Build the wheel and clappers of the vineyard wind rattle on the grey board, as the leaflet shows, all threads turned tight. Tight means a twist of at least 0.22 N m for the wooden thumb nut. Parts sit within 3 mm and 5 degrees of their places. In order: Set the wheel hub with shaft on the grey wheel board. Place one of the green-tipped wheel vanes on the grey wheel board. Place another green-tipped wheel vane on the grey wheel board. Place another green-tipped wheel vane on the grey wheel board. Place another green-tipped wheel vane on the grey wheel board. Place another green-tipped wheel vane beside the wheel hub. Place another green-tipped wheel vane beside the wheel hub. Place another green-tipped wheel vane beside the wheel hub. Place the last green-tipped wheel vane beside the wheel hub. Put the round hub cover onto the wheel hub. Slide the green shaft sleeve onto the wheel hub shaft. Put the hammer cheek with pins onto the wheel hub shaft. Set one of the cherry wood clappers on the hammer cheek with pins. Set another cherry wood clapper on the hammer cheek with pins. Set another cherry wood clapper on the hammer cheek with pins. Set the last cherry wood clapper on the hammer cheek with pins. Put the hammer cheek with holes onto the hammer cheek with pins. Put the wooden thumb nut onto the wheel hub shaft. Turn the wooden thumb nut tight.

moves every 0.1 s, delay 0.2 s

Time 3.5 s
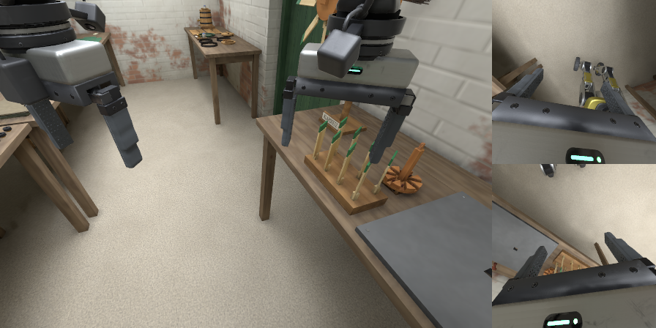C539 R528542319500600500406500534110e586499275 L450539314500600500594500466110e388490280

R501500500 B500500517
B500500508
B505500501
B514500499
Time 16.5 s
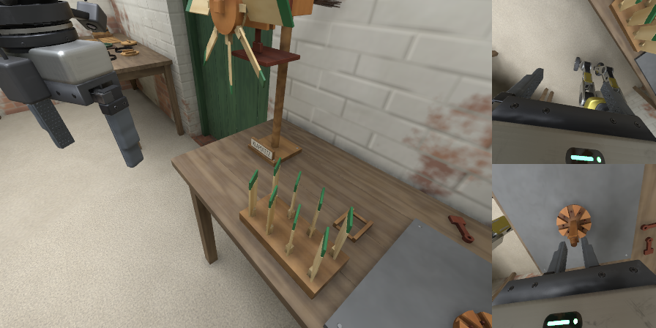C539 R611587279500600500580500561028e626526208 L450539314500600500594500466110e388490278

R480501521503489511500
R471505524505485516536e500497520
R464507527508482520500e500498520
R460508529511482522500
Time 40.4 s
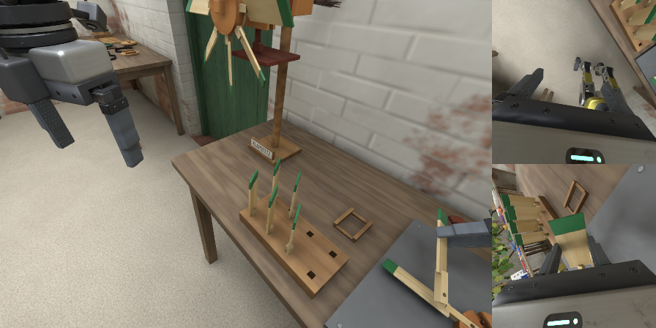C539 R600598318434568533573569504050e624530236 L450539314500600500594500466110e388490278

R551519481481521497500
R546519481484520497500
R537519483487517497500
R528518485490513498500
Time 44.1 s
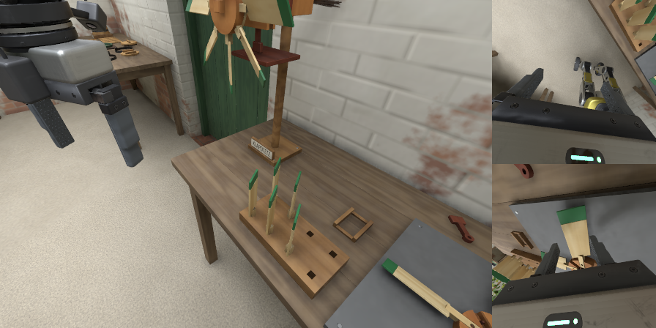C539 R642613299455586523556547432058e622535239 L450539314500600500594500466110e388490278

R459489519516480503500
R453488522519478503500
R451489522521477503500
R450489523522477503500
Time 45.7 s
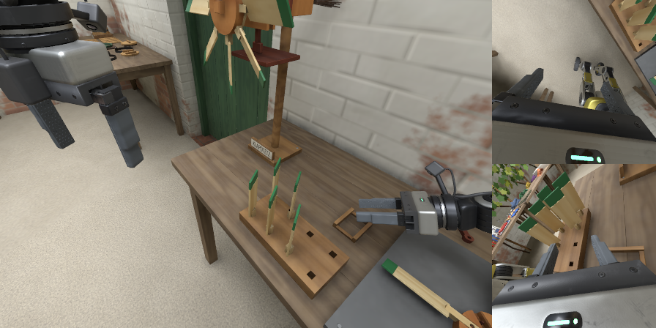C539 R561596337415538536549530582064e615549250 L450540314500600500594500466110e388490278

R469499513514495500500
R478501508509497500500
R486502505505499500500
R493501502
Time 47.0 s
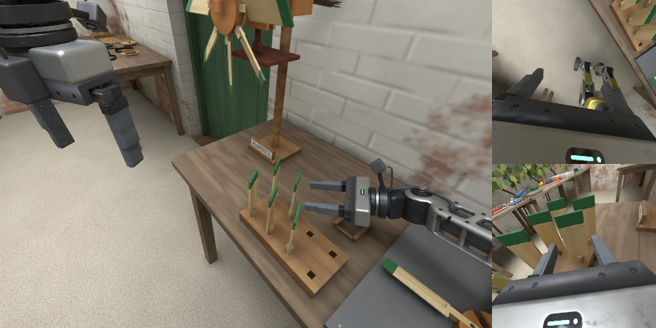C539 R536596348411526537539500592064e603559261 L450539314500600500594500466110e388490278

R490503505
R495502502
R498500500
hold
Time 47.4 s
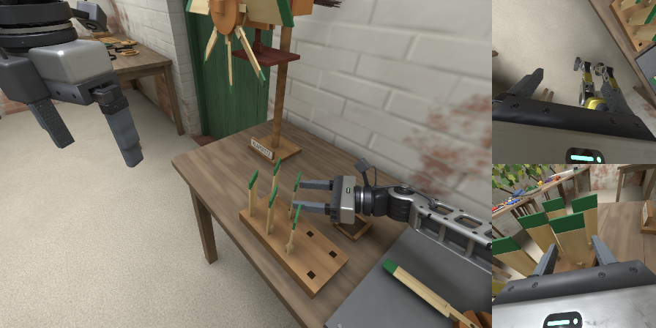C539 R531598350411526538539500592064e599560264 L450539314500600500594500466110e388490278

R501500500500500500460
R501500500500500500460
R500500500500500500460
R500500500500500500490
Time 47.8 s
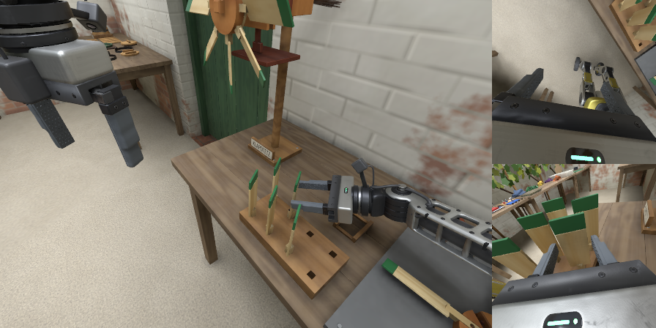C539 R530598350411526537539500592050e599560265 L450539314500600500594500466110e388490278

R500500500500500500490
R500500500500500500490
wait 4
R500489500
R500479500
R500474500
R501475500
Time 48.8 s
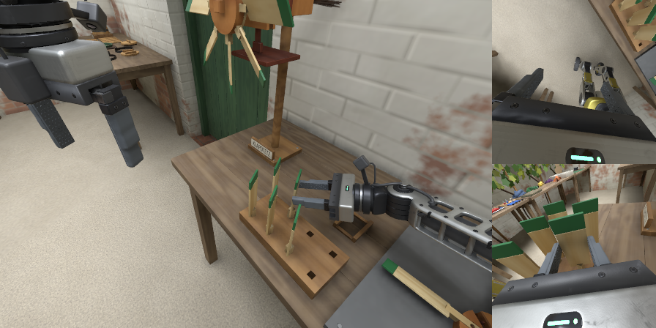C539 R530595350411526538539500592050e600559264 L450539314500600500594500466110e388490278

R507478498500501501500
R513481494499502503500
R520478491499506509500
R524473490498511515500e521502470
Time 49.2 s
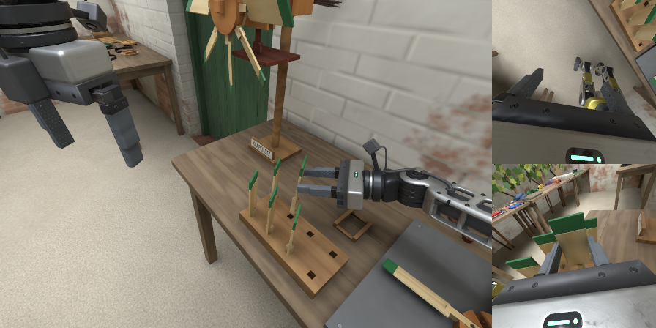C539 R532585350411526539540500592050e604554263 L450539314500600500594500466110e388490278

R528470489496516521500
R531469489495520525500
R533472489493522527500
R535475490491523528500
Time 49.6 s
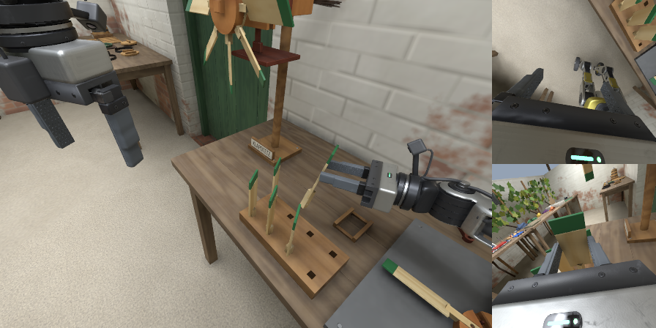C539 R543572345417506555555517582050e612555251 L450539314500600500594500466110e388490278

R537480490489524528500
R539485489488525528500
R541489488486524527500
R543493486485523527500
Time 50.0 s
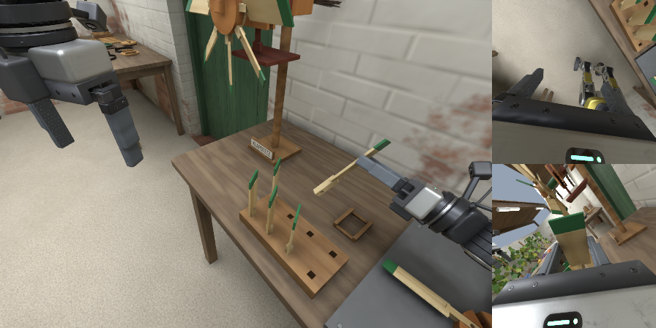C539 R559562340444486582565554553050e615564230 L450539314500600500594500466110e388490278

R546498484485523526500
R548503481484523525500
R548507478484523524500
R548511476484522524500e480515479
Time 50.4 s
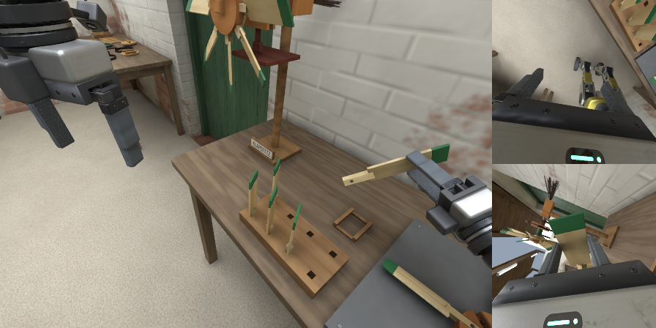C539 R579560333481493598549586516050e607577212 L450539314500600500594500466110e388490278

R548514472484520523500e487507481
R547517469484519522500
R546520465484519521500
R544521462484518519500e501490478
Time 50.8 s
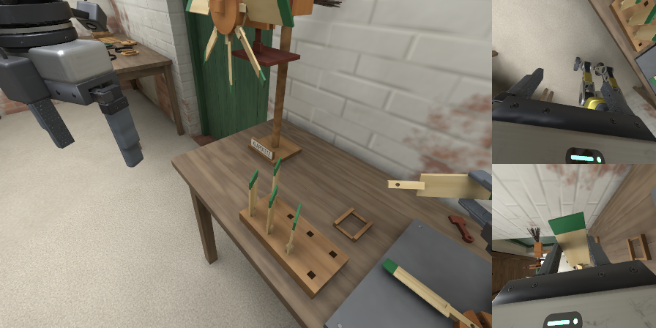C539 R600565321511517598516597482050e600583201 L450539314500600500594500466110e388490278

R541523459485516518500e500489476
R538524456486515517500e498489474
R536525453486515516500e495490474
R533525450486514515500e492491475
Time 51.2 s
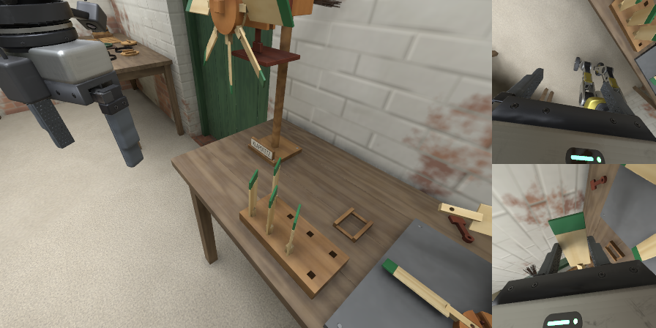C539 R618575303525544586481589459050e600579191 L450539314500600500594500466110e388490278

R530525448487513513500
R527526446488512512500
R523527444488511512500
R518528444488510511500
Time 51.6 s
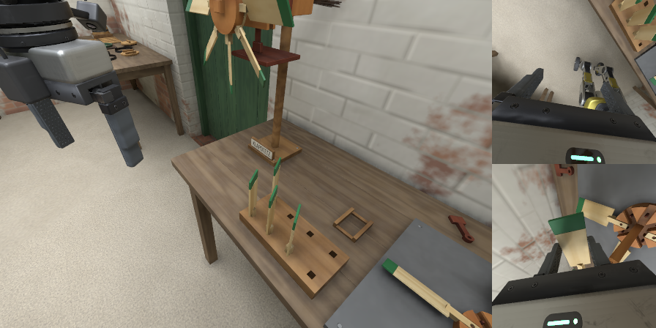C539 R629584283529564571457575450050e596574179 L450539314500600500594500466110e388490278

R512531447488509509500
R506535453489508507500
R499536467492506505500
R494535481494503504500
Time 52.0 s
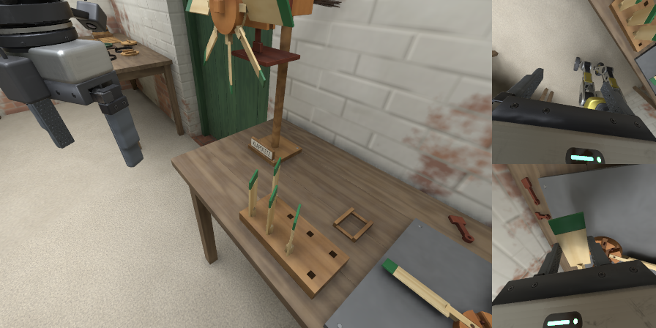C539 R637597259526580554438557445050e588572169 L450539314500600500594500466110e388490278

R492528492497502502500
R493520499499501501500
R495512502
R498507502
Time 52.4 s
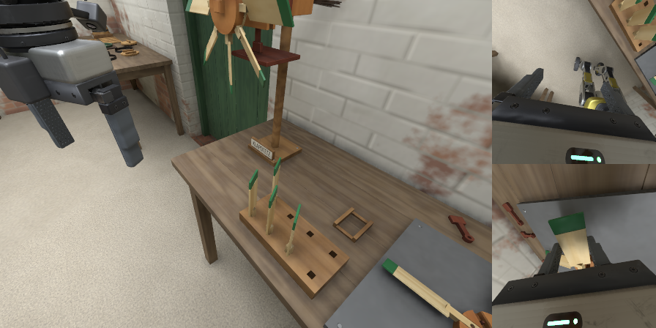C539 R634612249524586545432548445050e582573165 L450539314500600500594500466110e388490278

R499504501
hold
hold
R500500500
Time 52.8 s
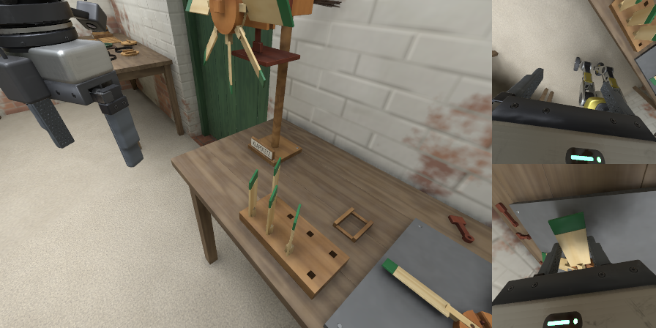C539 R633615250524586545432547445050e581574165 L450539314500600500594500466110e388490278

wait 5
R499504501
R499509501501500501500
R500510501
R500508500e496505502
R500507500
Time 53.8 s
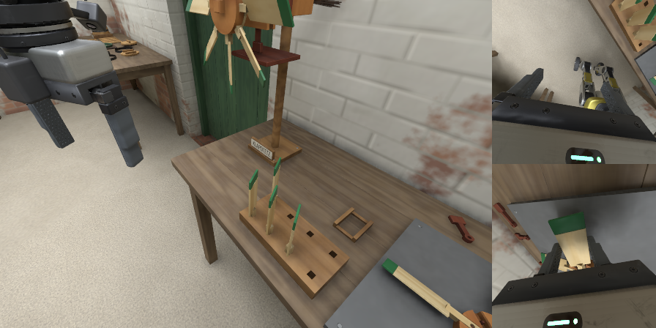C539 R633616250523586545431547445050e580574166 L450539314500600500594500466110e388490278

R499507500
R500504500
hold
R500500500
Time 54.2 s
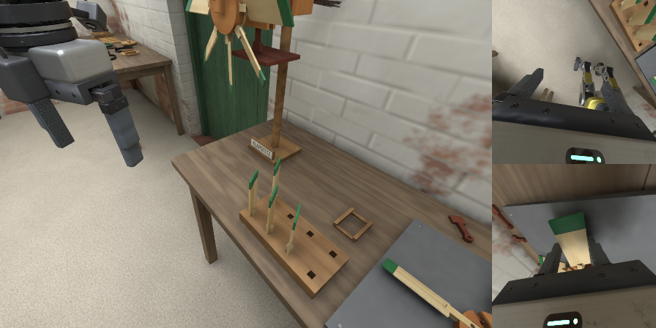C539 R633620250523586546431547445050e579576166 L450539314500600500594500466110e388490278

hold
hold
R500499500500500500510
R500498500500500500508
hold
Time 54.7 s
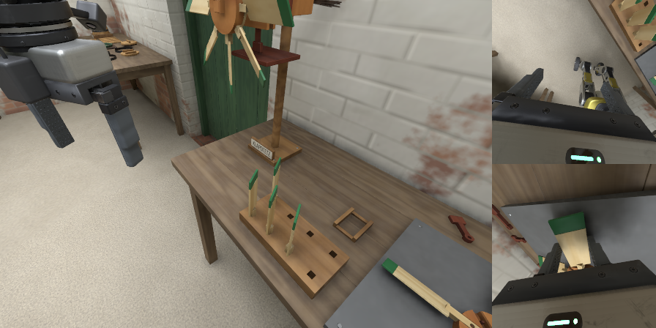C539 R633621250523586546431547445052e579576166 L450539314500600500594500466110e388490278

R500498499
R498491495
R496483491
R497480489
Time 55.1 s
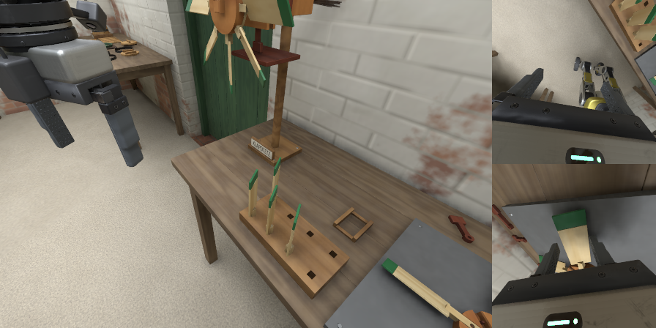C539 R633619250523586546431547445058e579576166 L450539314500600500594500466110e388490278

R501480490500500499500
R508479496502499496500
R513477505504498493506
R516475519507496489500
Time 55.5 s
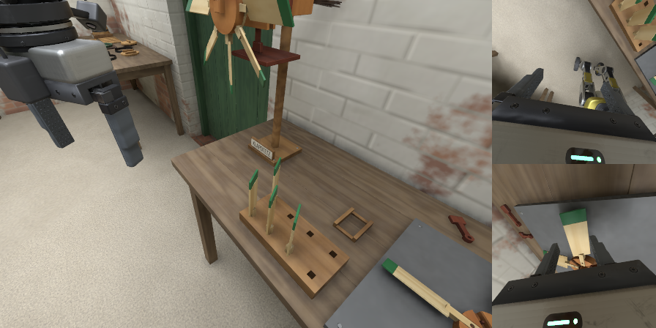C539 R633610245524585546432549445058e577572163 L450539314500600500594500466110e388490278

R517475532509495486500
R513474544511493483500
R508472551512491481500
R501470554513489480500e510515522
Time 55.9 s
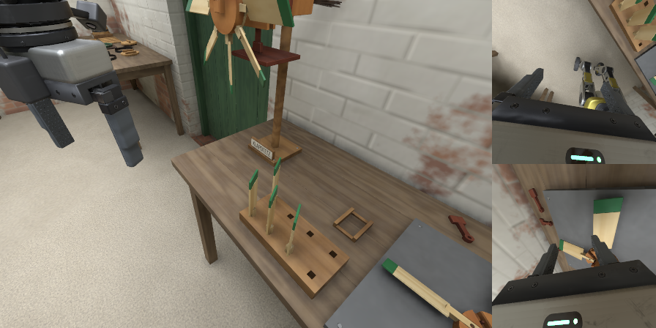C539 R640600256535574557446566448064e580573165 L450539314500600500594500466110e388490278

R494469554513488479500
R487469552513488479500
R482469550513487480500
R476469548513486480500
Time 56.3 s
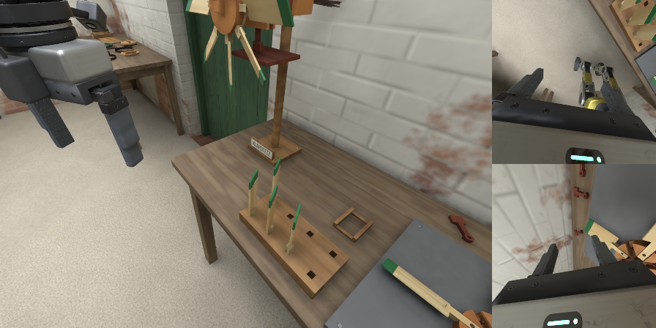C539 R639586280543549576479587456064e586579174 L450539314500600500594500466110e388490278

R470470545513485479500
R465471541513484479500e506506517
R461473537512483479500e509502515
R456476533512482479500
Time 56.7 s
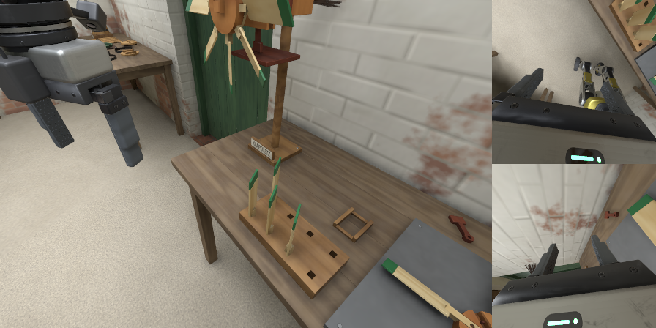C539 R628573300536520591516595473064e589583183 L450539314500600500594500466110e388490278

R452480529512481479500
R449484525512480479500
R447487521511479478500
R446492517511478478500
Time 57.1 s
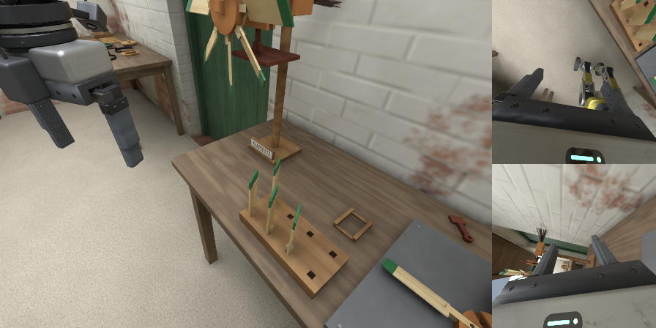C539 R608562315511494599550587500064e595582189 L450539314500600500594500466110e388490278

R445498513510477478500
R445504508509477477500
R446510504508477477500
R448516501507476477500
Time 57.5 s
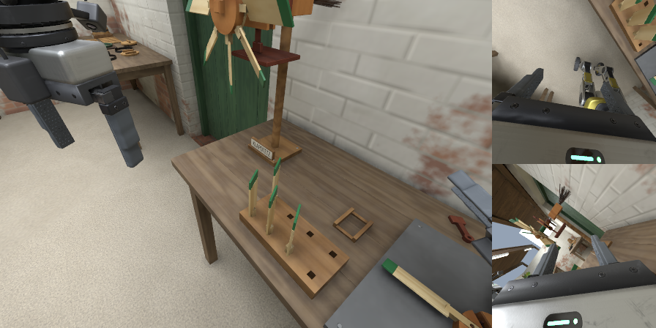C539 R587559321479481596569567529064e607574197 L450539314500600500594500466110e388490278

R451521498506476476500
R455527496505476476500
R458533494504476476500
R461538494502476476500e506486537
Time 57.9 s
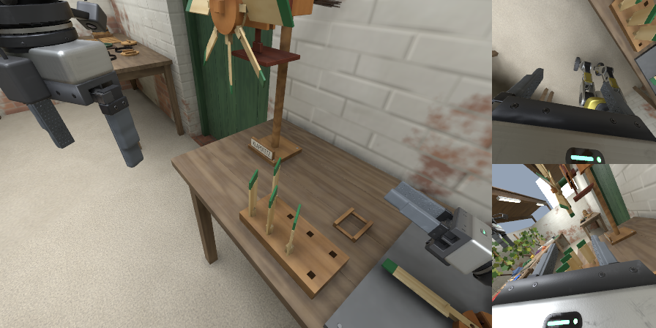C539 R561566322436487576570531564064e616565210 L450539314500600500594500466110e388490278

R464540494501478476500
R469539496500481479500
R473536498500485484500
R478528501500490489500
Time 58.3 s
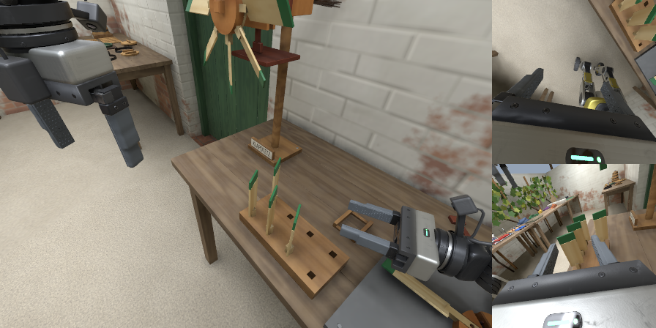C539 R544583320414512550550506586064e618560226 L450539314500600500594500466110e388490278

R483519503499495494500
R489511503499498497500
R494506502
R497503501
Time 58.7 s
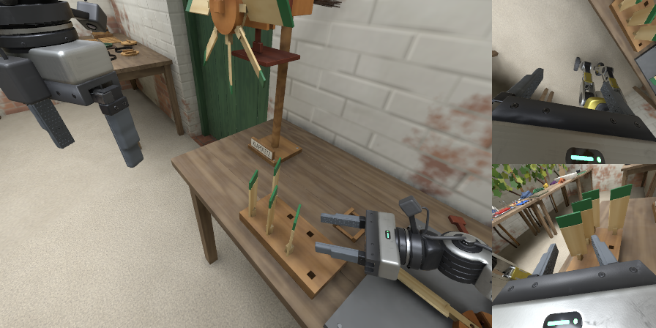C539 R536594320411524538539501592064e615561237 L450539314500600500594500466110e388490278

hold
hold
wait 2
R493502503
R486504506501501500500
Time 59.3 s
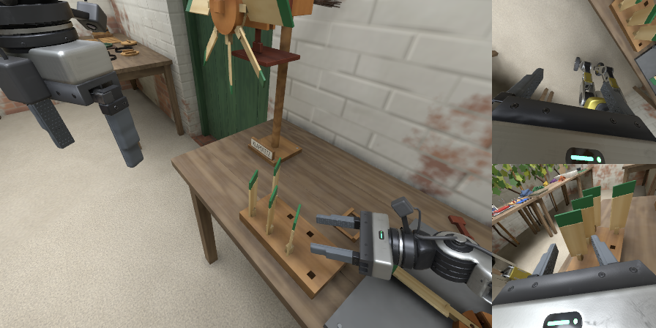C539 R534595321411525537539501592064e615562238 L450539314500600500594500466110e388490278

R483505507
R483505507
R486504506
R490503504
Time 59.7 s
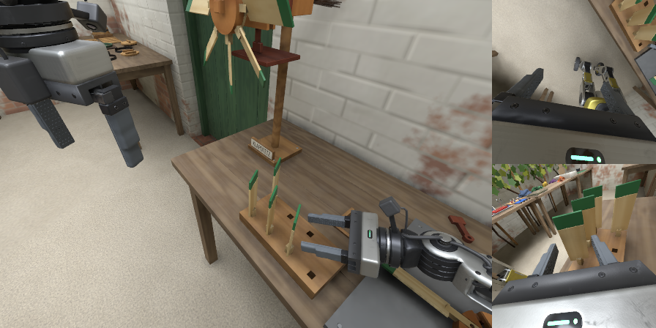C539 R529597323411525538540500592064e612564241 L450539314500600500594500466110e388490278

R495501502
R498500501
hold
R500500500500500500460
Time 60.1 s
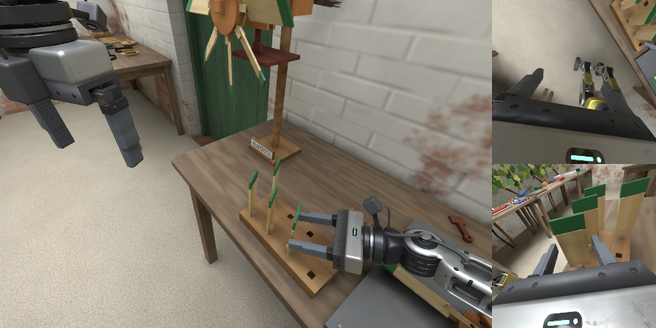C539 R525598325411525539540500592064e610565244 L450539314500600500594500466110e388490278

R500500500500500500460
R500500500500500500460
R500500500500500500490
R500500500500500500490
